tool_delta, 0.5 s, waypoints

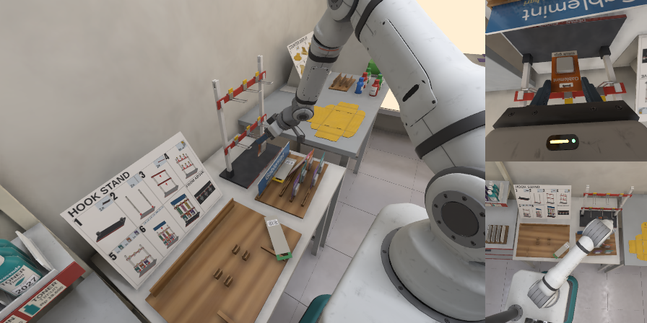R 44 531 779, -56 73 39, -57 -1 -82, 59. Base. Camera 1415, -5 64 76, 100 8 0

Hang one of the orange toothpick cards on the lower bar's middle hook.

R487500518500500500498 B500500500
